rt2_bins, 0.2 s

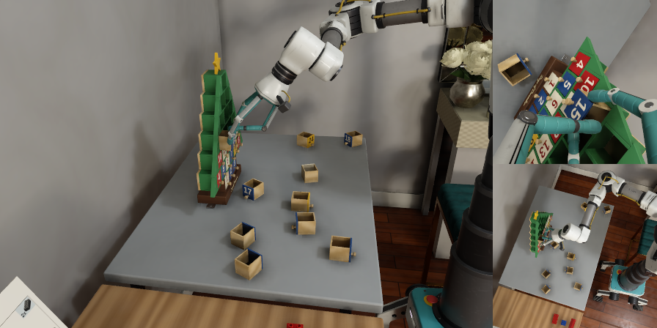R 680 -27 195, 58 -1 -81, 81 -2 58, 44, tips 0 30 179, 25 11 201, -25 12 202. Camera 515 976 653, 12 -88 -47, -99 -12 -5

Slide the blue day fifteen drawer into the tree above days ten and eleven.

0 136 129 129 128 132 123 213 128 128 128 128 128 128 128 128 128
